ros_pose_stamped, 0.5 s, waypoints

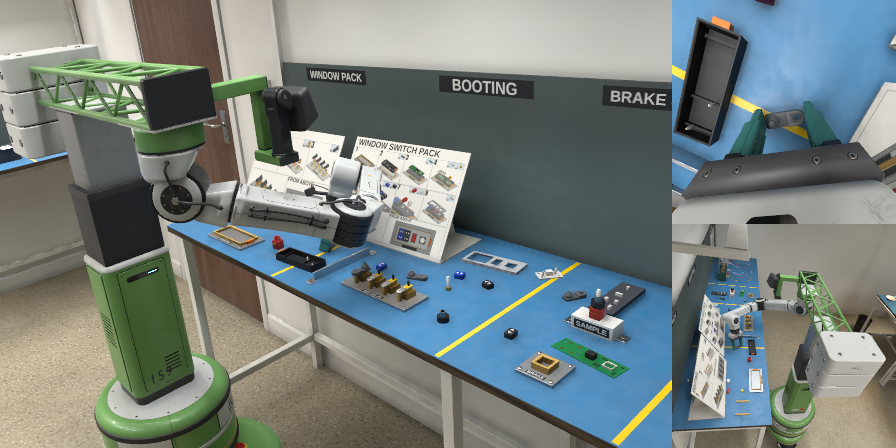R 209 469 870, -27 -19 -95, -58 82 0, 53. Base. Camera 1516 -553 1581, -72 59 -37, 66 75 -10
pose: {position: {x: 0.2087, y: 0.4693, z: 0.8697}, orientation: {x: 0.298, y: -0.940, z: 0.050, w: 0.158}}
gripper: {position: 0.0534}
base: {forward: 0.0000, left: 0.0000, turn_left: 0.000}

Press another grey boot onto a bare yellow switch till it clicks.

pose: {position: {x: 0.2293, y: 0.4636, z: 0.9399}, orientation: {x: 0.160, y: -0.981, z: 0.026, w: 0.106}}
gripper: {position: 0.0439}
